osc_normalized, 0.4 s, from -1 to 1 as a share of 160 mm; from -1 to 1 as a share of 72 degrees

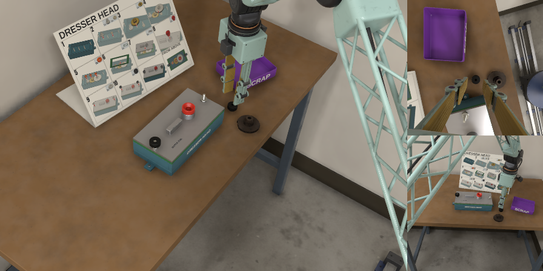R 784 -509 76, 0 1 -100, -92 39 1, 48. Camera 202 599 1249, 35 -57 -74, -81 -58 7

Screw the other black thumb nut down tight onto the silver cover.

[0.002, -0.002, -0.067, 0.000, 0.000, 0.000, 0.46]
